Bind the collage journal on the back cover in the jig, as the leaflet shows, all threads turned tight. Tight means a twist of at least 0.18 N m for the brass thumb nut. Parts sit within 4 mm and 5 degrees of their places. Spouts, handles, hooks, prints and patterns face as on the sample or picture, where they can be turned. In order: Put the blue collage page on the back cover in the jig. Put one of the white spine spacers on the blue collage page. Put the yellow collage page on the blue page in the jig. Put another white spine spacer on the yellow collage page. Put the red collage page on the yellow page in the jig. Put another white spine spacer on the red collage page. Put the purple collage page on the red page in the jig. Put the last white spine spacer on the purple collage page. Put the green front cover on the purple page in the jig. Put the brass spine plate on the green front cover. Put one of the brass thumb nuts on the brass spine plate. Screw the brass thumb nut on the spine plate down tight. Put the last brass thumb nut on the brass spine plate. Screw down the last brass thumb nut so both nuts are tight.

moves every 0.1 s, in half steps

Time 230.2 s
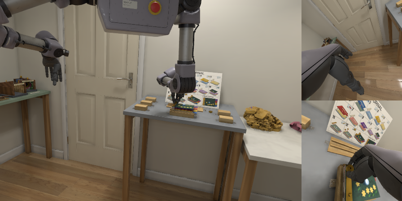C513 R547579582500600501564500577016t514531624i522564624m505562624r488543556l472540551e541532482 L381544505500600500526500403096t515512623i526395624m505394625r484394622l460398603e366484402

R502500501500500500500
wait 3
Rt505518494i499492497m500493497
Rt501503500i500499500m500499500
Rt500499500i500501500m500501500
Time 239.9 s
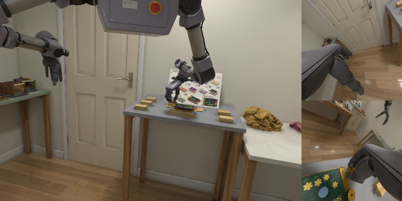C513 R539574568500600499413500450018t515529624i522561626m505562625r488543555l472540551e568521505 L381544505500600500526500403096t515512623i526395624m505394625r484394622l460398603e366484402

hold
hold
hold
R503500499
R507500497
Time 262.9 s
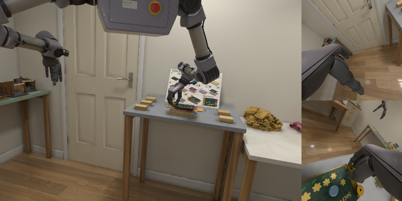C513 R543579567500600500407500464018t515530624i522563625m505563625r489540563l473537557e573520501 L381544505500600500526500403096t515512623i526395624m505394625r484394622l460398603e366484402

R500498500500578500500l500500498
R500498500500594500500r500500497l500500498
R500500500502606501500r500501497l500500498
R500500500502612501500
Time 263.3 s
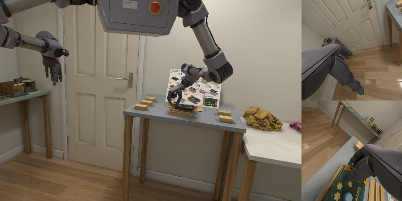C513 R543579567501600499404501527018t515530624i522563625m505562625r489540559l473537554e584516486 L381544505500600500526500403096t515512623i526395624m505394625r484394622l460398603e366484402

R499500502502616501500m500491497r500501498l500501498
R501500503503616499500
R501498503503616499500m500492497r500501498l500501498
R501498503501616498500
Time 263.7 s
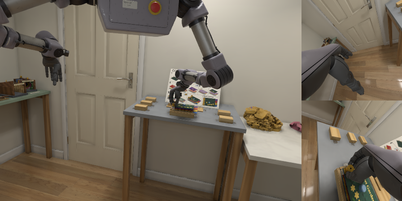C513 R543579567499600499455500589018t515530624i522563625m505562625r488541557l473538552e573521468 L380544505500600500526500403096t515512623i526395624m505394625r484394622l460398603e366484402

R501498503501612498500
R501500503499614497500r500501499l500501499
R501500503499614497500
R501500503501616496500
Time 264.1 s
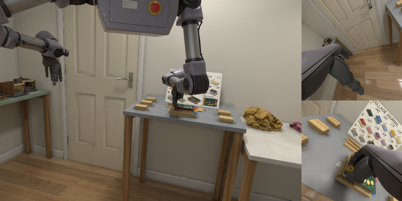C513 R543579567498600499533501594018t515529624i522563625m505561625r488542556l472539551e547529464 L380544505500600500526500403096t515512623i526395624m505394625r484394622l460398603e366484402

R501500503501614496500
R502500504499614497500
R503498502498612499500
R503498502498604499500
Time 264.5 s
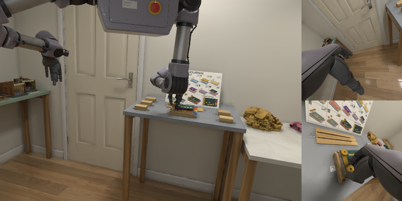C513 R543579568499600501591501541018t515528624i522562625m505561625r488543555l472540551e529532475 L380544505500600500526500403096t515512623i526395624m505394625r484394622l460398603e366484402

R503498502497594498500t501514497i500495499m500495498l500501500
R503498502497570498500t501505499i500499499m500498499
R502498501497546498500t501500500i500501500m500501500l500499500
R502498501498510499500t501500500l500499500
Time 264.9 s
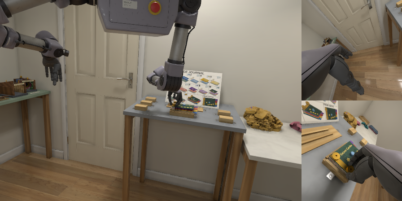C513 R543579568500600501600500490020t513527624i522562624m505562625r488543555l472540551e525531488 L381544505500600500526500403096t515512623i526395624m505394625r484394622l460398603e366484402

R502498501498476499500t501500500i500502501m500501500
R501500498498446499500t500500499i500502500
R499502497498422499500t500498499i500503500m500503500
R499502497500404500500
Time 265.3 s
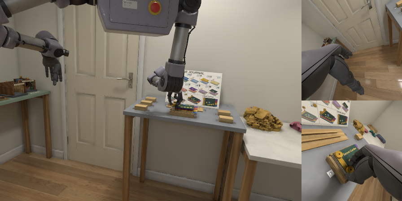C513 R543579568500600500597500523024t515525624i522564625m505563625r488543555l472539551e527532481 L381544505500600500526500403096t515512623i526395624m505394625r484394622l460398603e366484402

R499500497499390502500
R498500499500384500500t501500500i500502500m500503500r500499503l500499503
R500500500502386501500t501501501m500503500r500499505l500499504
R501500498502384501500r500500506l500499505
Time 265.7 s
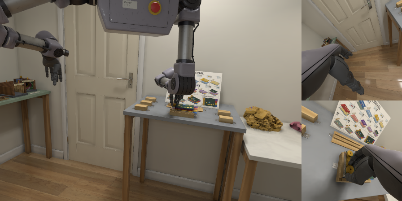C513 R543579568500600500552500585028t515524624i522567625m505567625r488542558l473538553e540531466 L381544505500600500526500403096t515512623i526395624m505394625r484394622l460398603e366484402

R501498498502386501500i500501500r500499506l500499505
R498498499500386500500t500501500r500499505l500499504
R498500499499384502500r500498504l500500503
R500500500499386502500
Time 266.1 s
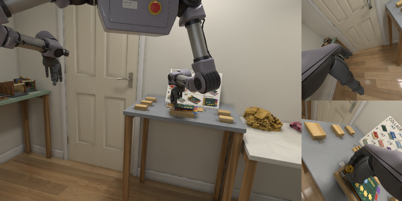C513 R543579568501600500474501597028t515525625i522568625m505568625r489540565l473537558e565524465 L381544505500600500526500403096t515512623i526395624m505394625r484394622l460398603e366484402

R501500498499386502500l500500501
R500498500499386502500
R500498500498384503500
R500498500498384503500i500501501
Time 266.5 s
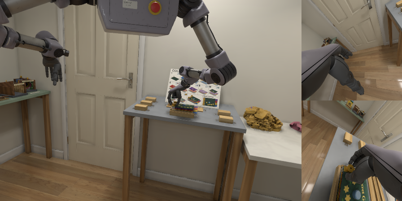C513 R543579567502600500412501547028t515525624i522568625m505568625r489540566l473537559e583516481 L381544505500600500526500403096t515512623i526395624m505394625r484394622l460398603e366484402

R500498500498388503500
R500498500498396503500
R500496500499408502500t500502500i500498500m500498500
R500498500499428502500t500505500i499494500m500495500
